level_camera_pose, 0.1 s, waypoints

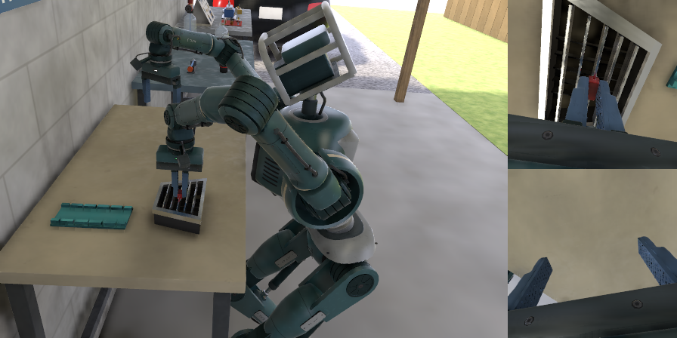R -251 473 1245, -1 100 0, -87 0 49, 104. L -147 591 927, -1 100 -1, -100 -1 -1, 11. Base. Camera 656, 4 48 87, 100 -7 0
R437618561499600500413500549104 L463648482499600499400499499011 B500500500

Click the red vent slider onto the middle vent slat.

R437618561499600499413500549104 L463651482499600498400499499000
